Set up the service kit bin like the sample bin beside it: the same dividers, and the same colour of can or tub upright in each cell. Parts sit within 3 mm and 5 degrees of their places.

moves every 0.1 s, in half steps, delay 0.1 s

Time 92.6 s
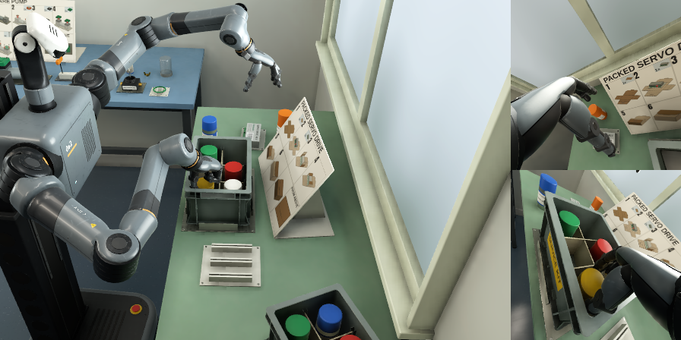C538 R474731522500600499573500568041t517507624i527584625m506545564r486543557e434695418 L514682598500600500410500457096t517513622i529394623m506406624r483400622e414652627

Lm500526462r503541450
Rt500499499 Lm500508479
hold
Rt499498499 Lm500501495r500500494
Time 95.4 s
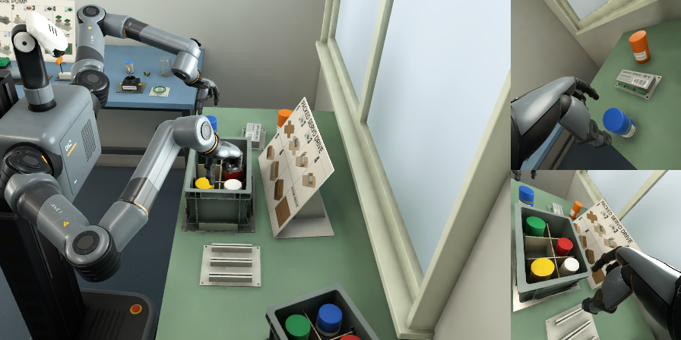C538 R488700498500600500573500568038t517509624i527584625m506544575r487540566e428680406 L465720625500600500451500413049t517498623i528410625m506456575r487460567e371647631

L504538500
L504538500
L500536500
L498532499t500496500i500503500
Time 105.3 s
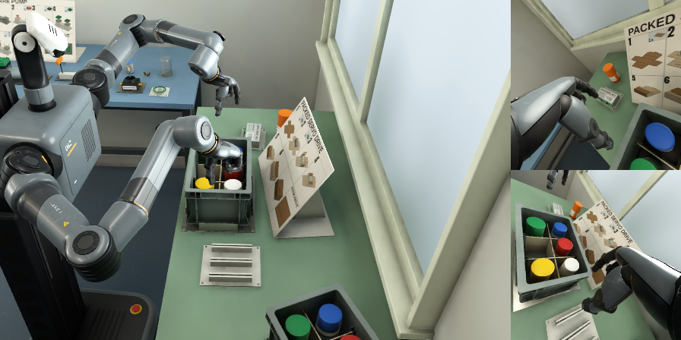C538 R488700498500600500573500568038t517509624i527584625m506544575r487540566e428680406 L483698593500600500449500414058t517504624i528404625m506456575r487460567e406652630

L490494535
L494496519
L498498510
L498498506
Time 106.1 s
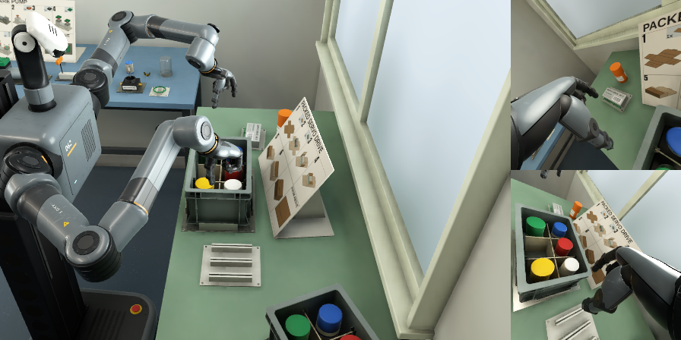C538 R488700498500600500573500568038t517509624i527584625m506544575r487540566e428680406 L481697600500600500449500414058t517504624i528404625m506456575r487460567e397651632

hold
hold
hold
hold
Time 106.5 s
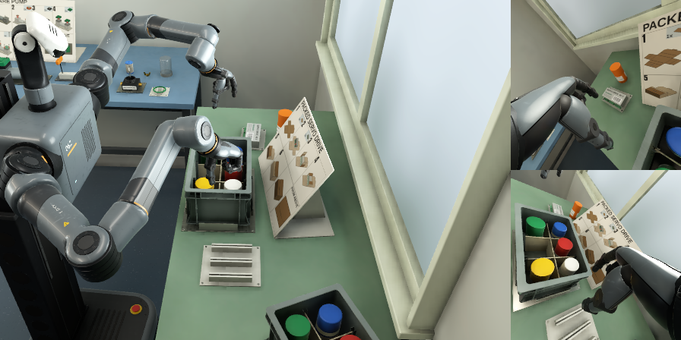C538 R488700498500600500573500568038t517509624i527584625m506544575r487540566e428680406 L481697600500600500449500414058t517504624i528404625m506456575r487460567e397651632

hold
hold
hold
hold
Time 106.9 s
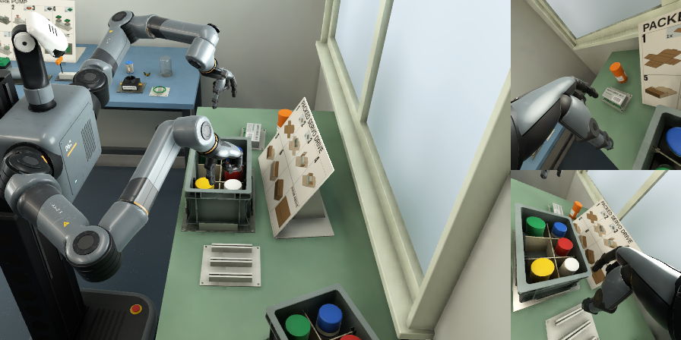C538 R488700498500600500573500568038t517509624i527584625m506544575r487540566e428680406 L481697600500600500449500414058t517504624i528404625m506456575r487460567e397651632

done
